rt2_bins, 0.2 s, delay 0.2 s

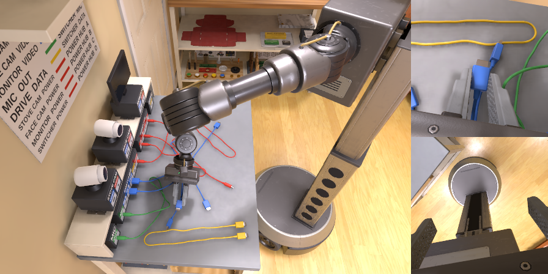R 293 -119 512, 0 0 -100, 0 -100 0, 110. L 277 642 60, -30 60 -74, 90 44 0, 20. Base. Camera -53 916 924, 39 -50 -78, -80 -60 -1

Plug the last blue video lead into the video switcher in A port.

0 128 128 128 128 128 128 0 143 136 129 134 129 80 255 128 128 128
